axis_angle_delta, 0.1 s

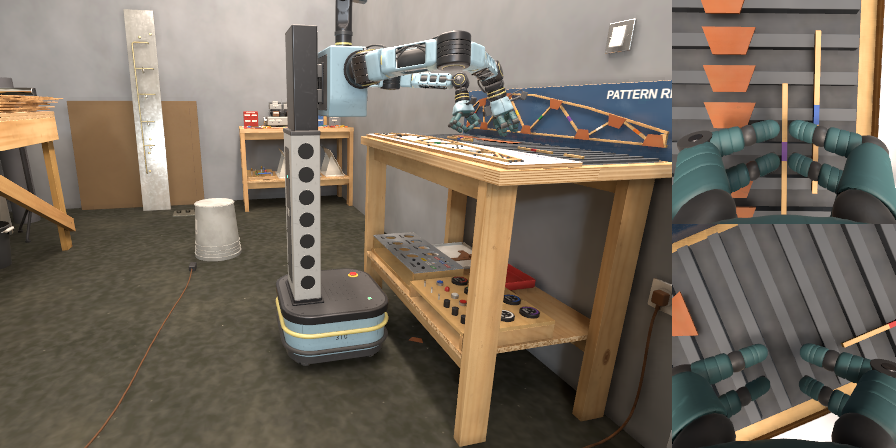R 571 -294 893, 35 -15 -93, -38 -92 1, 27, tips 19 -22 109, 19 22 109, -19 22 110, -19 -22 110. L 591 23 881, 0 -34 -94, -100 0 0, 7, tips 19 12 109, 19 -12 109, -19 -12 109, -19 12 109. Base. Camera -354 -1561 998, 23 93 -28, 97 -24 0

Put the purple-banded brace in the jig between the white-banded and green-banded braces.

right position: 5.9 5.1 0.0; rotation: 0.00 -0.18 0.98 10.2; gripper: 2.7; index: 0.0 0.0 0.0; middle: 0.0 0.0 0.0; ring: 0.0 0.0 0.0
left position: 0.0 0.0 0.0; rotation: -0.76 0.65 -0.11 0.1; gripper: 0.7; thumb: 0.0 0.0 0.0; index: 0.0 0.0 0.0; middle: 0.0 0.0 0.0; ring: 0.0 0.0 0.0
base: 0.0 0.0 0.0
